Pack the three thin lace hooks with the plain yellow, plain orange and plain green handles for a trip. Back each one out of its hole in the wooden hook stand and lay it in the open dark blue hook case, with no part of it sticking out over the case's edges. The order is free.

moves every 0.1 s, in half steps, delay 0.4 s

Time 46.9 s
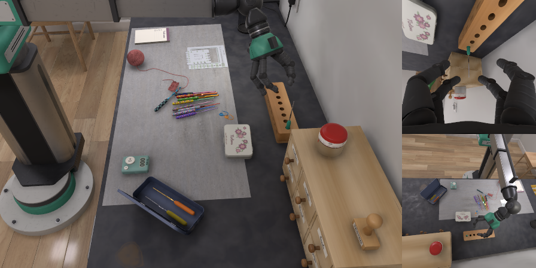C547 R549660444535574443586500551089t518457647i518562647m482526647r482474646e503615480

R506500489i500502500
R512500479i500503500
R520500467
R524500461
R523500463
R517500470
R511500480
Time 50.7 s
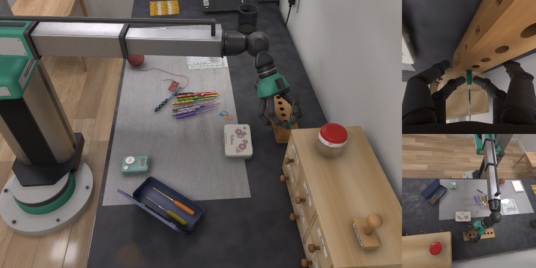C547 R556687432535574443586500551097t518457647i518570647m482514644r482486644e510641469

hold
R500492500e502492499
R500478500r500505498e502478499
R500462500e501464502
R500450500e499458503
R500440500e496456506
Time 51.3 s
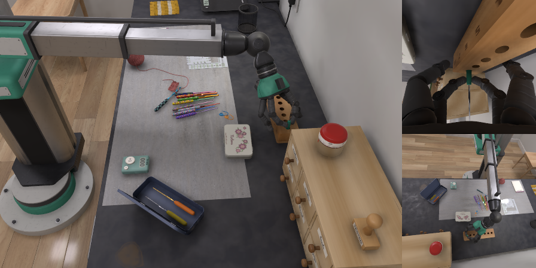C547 R556687432535574443586500551097t518457647i518570647m482512644r482487644e510641469

R500444500e498456505
R500448500e501456502
R500452500e502456499
R500450500e501456502
R500450500e501456502
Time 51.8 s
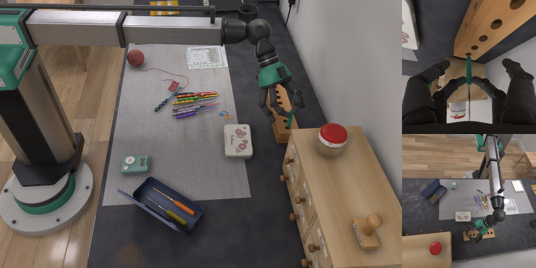C547 R556675432535573441586500551097t518457647i518570647m482512644r482488644e510631470

R500456500e504456498
R500470500e505466496
hold
hold
hold
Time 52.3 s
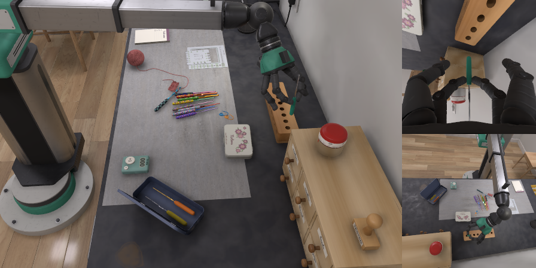C547 R556663432535573442586500551097t518457647i518570647m482512644r482488644e510619470

hold
Rt500503500i500500499
Rt500509500i500496501
Rt500507501i500493502
Rt500506501i500493502
Rt500506501i500492502
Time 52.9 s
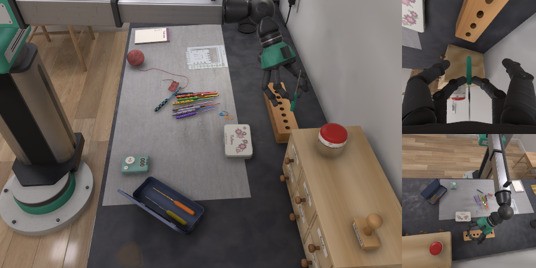C547 R556660432535574443586500551097t518457647i518570647m482512644r482488644e510615469

Rt500507500i500492501
Rt500508500i500492501
Rt500508500i500492501
Rt500508500i500492501
hold
